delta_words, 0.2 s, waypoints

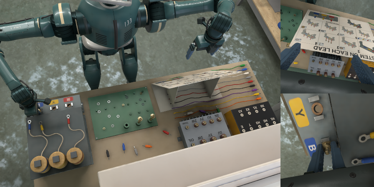R -390 1091 342, 1 100 0, 25 0 -97, 16. L 366 806 543, 0 100 0, 97 0 25, 110. Base. Camera 1987, 11 92 38, 99 -11 0

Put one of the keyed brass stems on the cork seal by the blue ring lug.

R right 0 open 15 L right 0 B500500500
